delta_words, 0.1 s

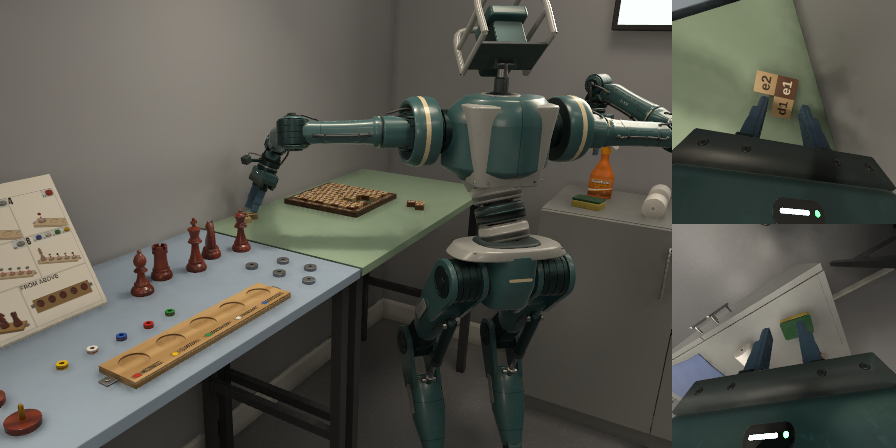R 818 360 1912, 1 100 1, -66 0 75, 34. L -254 534 1805, -37 91 -18, -45 -1 90, 43. Base. Camera 1373, 1 31 95, 100 -2 0

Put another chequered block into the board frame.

R right 0 L down 10 B500500500
